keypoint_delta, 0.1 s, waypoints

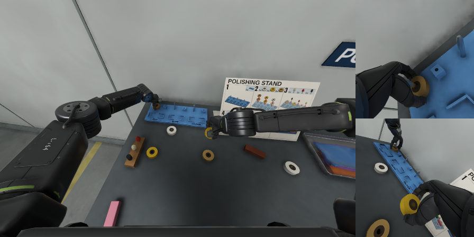R 149 430 304, 0 100 0, -14 0 99, 45, tips 13 11 104, 20 69 105, 5 69 105, -9 36 47, -18 35 43. L -143 526 585, 2 100 2, -11 2 -99, 45, tips 13 -9 105, 19 -67 105, 5 -67 105, -8 -36 47, -18 -35 43. Base. Head 0 48. Camera 557, 0 75 67, 100 0 0

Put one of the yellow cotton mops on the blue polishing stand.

R500500500497500514503500485t501512498i500494500m500495499r500500500l500500500 L500500500502500514498500485t500491499i500504500m501506499r500500500l501501501 B500500500 E498500
